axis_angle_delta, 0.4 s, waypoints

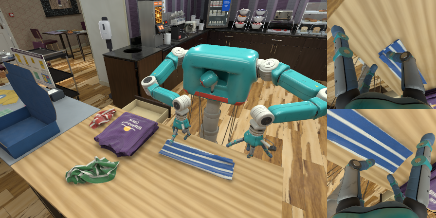R 450 -49 935, -1 0 -100, -16 -99 0, 43, tips 0 -28 123, 94 0 111, 0 28 124, -92 0 112. L 422 293 959, 0 0 -100, 98 19 0, 33, tips 0 23 123, 91 0 113, 0 -23 123, -96 0 108. Base. Camera 1112 249 1590, -71 -44 -55, -51 86 -2

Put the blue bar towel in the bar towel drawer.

right position: -0.3 9.9 -8.0; rotation: 0.03 -0.01 1.00 11.6; gripper: 4.3; index: 0.3 0.0 -0.3; middle: 0.0 0.0 0.0; ring: -0.4 0.0 -0.4
left position: 0.0 0.0 0.0; gripper: 3.2; thumb: 0.0 0.0 0.0; index: 0.4 0.0 -0.3; middle: 0.0 0.0 0.0; ring: 0.0 0.0 0.0
base: 0.0 0.0 0.0
